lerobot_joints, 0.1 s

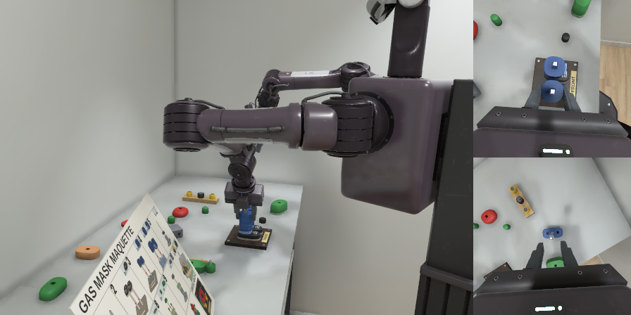R joints 109 28 -118 57 -69 17 -60, 688 -266 222, 26 2 -97, 4 -100 0, 34. L joints 88 39 -107 110 -45 -12 -84, 476 24 87, 24 -40 -88, -86 -52 0, 39. Torso joints 714. Base. Camera -264 904 536, 65 -73 -22, -74 -67 3
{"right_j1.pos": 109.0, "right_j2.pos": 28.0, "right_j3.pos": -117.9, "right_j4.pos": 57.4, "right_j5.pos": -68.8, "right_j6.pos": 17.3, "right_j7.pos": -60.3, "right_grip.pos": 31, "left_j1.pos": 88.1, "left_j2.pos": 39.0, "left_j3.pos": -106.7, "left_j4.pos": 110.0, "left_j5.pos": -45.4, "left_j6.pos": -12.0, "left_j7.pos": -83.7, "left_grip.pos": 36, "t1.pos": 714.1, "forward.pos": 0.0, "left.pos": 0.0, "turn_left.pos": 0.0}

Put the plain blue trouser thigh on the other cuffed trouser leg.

{"right_j1.pos": 108.9, "right_j2.pos": 27.9, "right_j3.pos": -117.9, "right_j4.pos": 57.3, "right_j5.pos": -68.8, "right_j6.pos": 17.3, "right_j7.pos": -60.4, "right_grip.pos": 31, "left_j1.pos": 88.0, "left_j2.pos": 38.9, "left_j3.pos": -106.7, "left_j4.pos": 109.9, "left_j5.pos": -45.4, "left_j6.pos": -11.9, "left_j7.pos": -83.7, "left_grip.pos": 46, "t1.pos": 714.1, "forward.pos": 0.1, "left.pos": -0.1, "turn_left.pos": 0.0}
